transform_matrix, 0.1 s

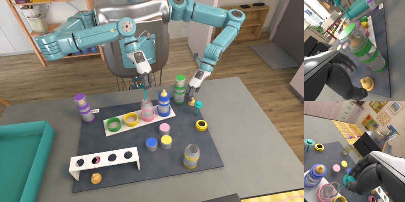R 485 -38 234, -1 0 -100, 99 17 -1, 17, tips 14 30 124, 21 63 127, 4 62 124. L 457 205 73, 0 0 -100, -58 81 0, 59, tips 15 -10 124, 21 -83 125, 4 -84 125. Base. Camera 1061 -136 734, -68 14 -72, 25 97 -5
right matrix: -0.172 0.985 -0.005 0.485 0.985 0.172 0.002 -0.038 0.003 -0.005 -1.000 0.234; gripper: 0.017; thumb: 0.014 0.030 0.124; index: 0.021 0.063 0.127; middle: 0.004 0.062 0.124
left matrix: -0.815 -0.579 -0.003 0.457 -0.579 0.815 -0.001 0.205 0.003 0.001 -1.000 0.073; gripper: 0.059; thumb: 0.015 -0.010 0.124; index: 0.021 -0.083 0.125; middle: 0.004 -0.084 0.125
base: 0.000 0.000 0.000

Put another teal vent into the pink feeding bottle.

right matrix: -0.174 0.985 -0.007 0.484 0.985 0.174 0.002 -0.039 0.003 -0.006 -1.000 0.233; gripper: 0.004; thumb: 0.015 0.035 0.123; index: 0.020 0.055 0.124; middle: 0.004 0.063 0.124
left matrix: -0.815 -0.580 -0.003 0.457 -0.580 0.815 -0.001 0.205 0.003 0.000 -1.000 0.073; index: 0.021 -0.084 0.125
